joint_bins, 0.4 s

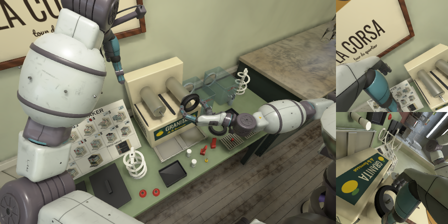R joints 64 64 -70 136 -42 -36 7, 638 -124 253, 100 -6 1, 6 100 0, 95, tips 21 1 154, 29 116 155, 6 116 154. L joints 105 37 -38 109 56 -115 47, 723 179 547, 0 0 -100, -100 0 0, 119, tips 21 14 152, 30 -130 154, 6 -130 154. Torso joints 433. Base. Camera 214 276 869, 56 -34 -75, -54 -84 -2

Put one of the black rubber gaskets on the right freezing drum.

131 125 129 123 131 131 127 171 128 128 128 128 128 128 128 128 128 128 128 128 128 128 128 128 255 128 128 128 128 128 128 128 128 128 128 128 128 128
